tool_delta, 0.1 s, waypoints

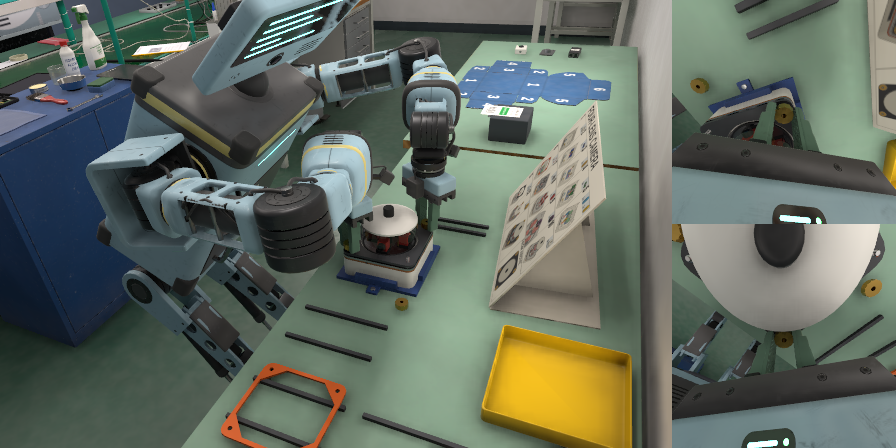R -17 620 877, 0 100 0, 52 0 -85, 24. L 148 619 936, 0 100 0, 55 0 -84, 24. Base. Camera 700, -4 55 84, 100 7 0

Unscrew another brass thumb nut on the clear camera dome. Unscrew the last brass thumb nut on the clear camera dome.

R500499501500500454510 L499499501500500455510 B500500500
